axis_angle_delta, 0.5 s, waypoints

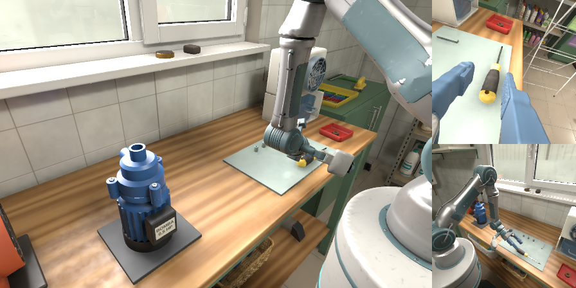R 464 -95 76, 33 -78 -53, -92 -38 -1, 50. Base. Camera -127 487 539, 81 -31 -50, -35 -94 3

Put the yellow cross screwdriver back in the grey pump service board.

position: -0.9 2.5 9.4; rotation: -0.50 0.34 -0.80 0.2
